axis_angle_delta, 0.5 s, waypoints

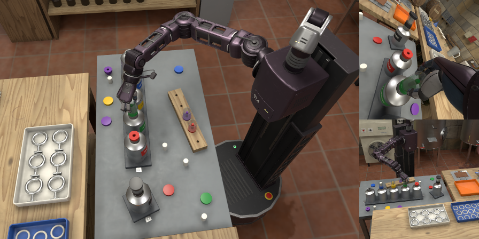R 535 -292 225, 0 0 -100, 78 63 0, 35, tips 17 12 104, 21 61 105, 2 59 104, -8 36 47, -18 35 43. Base. Camera 715 400 1250, -27 -45 -85, -88 47 4

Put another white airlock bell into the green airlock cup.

position: -0.1 0.0 0.0; rotation: 0.08 0.90 0.42 0.2; gripper: 5.9; thumb: -0.4 -0.8 0.0; index: -0.1 1.3 0.0; middle: 0.2 1.6 0.1; ring: 0.0 -0.3 0.7; little: 0.0 -0.1 0.4
base: 0.0 0.0 0.0
